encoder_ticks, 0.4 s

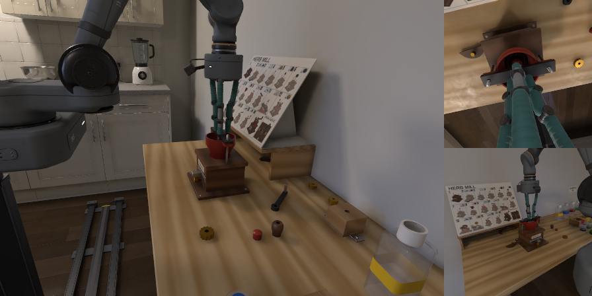R joints 12 -21 16 114 -16 58 -37, 526 17 180, 1 0 -100, 51 -86 0, 22. Torso joints 776. Base. Camera 303 -634 381, 31 88 -36, 95 -31 4
2182,1810,2232,3347,1871,2703,1628,22,776,0,0,2048

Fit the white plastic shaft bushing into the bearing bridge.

2182,1810,2231,3352,1872,2698,1631,0,776,0,0,2048
